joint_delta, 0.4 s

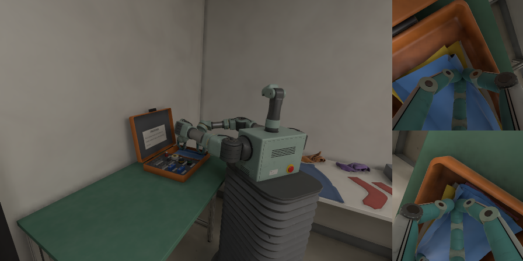R joints 93 -12 -102 52 -120 98 84, 584 105 46, 16 -8 -98, -65 74 -17, 0, tips 0 -14 145, 6 1 147, -4 1 147. L joints 94 23 -108 51 -101 74 -41, 720 224 46, 28 -7 -96, 64 -73 24, 2, tips 0 16 144, 4 1 147, -6 1 147. Torso joints 329. Base. Camera -607 678 622, 88 -38 -28, -39 -92 4

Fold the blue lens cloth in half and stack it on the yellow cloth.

R499497504504501501514510t500511495i478490485m520490486 L502503496503499505490513t500490495i479509484m522508485 B500500500
